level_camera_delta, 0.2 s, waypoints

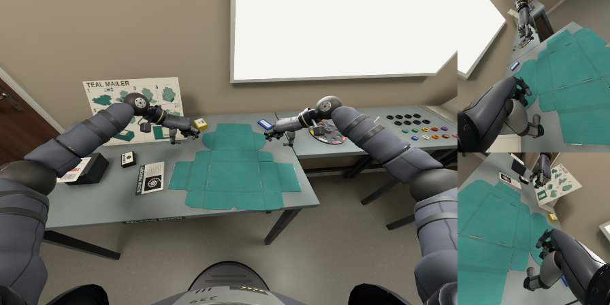R 203 454 460, -7 100 2, -94 -7 34, 29, tips 16 16 107, 16 78 108, 6 43 74, -10 40 66, -21 39 60. L -175 447 463, 8 100 1, -95 8 -31, 29, tips 16 -17 107, 16 -78 108, 6 -43 74, -10 -40 66, -21 -39 60. Base. Head 0 48. Camera 1410, 0 74 67, 100 0 0

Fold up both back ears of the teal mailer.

R501529509501483501501t499500500i500500500r500500500l500500501 L511534511501518500499t500500500i500500499m500500500r500500500l500500500 B500500500
